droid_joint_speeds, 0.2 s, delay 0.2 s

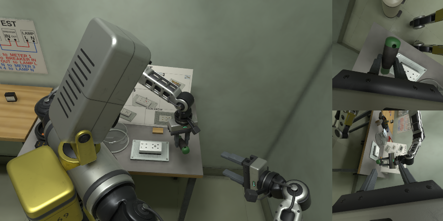R joints 51 71 -38 99 -36 81 22, 397 -222 291, -7 92 -37, -3 37 93, 60. L joints 100 19 -109 90 -76 68 -45, 452 19 117, -2 -13 -99, -92 38 -3, 32. Torso joints 395. Base. Camera -77 -427 925, 50 53 -68, 77 -63 8

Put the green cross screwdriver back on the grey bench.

[0.00, 0.00, 0.00, 0.00, 0.00, 0.00, 0.00, 0.45, -0.30, -0.47, -0.10, -0.77, -0.13, 0.08, -0.80, 1.00, 0.000, 0.000, 0.000, 0.00]
